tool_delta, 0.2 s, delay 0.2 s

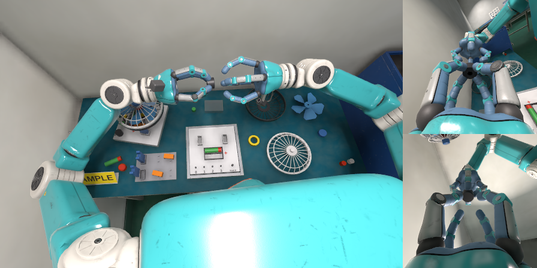R 57 372 287, -99 -1 -12, 8 -83 -55, 39, tips 0 -26 123, 26 0 123, 0 26 123, -26 0 123. L 7 373 285, 99 -1 12, 11 -21 -97, 18, tips 0 16 120, 15 0 120, 0 -16 120, -16 0 120. Base. Camera 694, -2 93 38, 100 2 0

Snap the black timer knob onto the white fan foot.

R497497528501502500498t500503500i498500500m500498500r502500500 L500500500500500500485t500477483i465500471m500534472r534500471
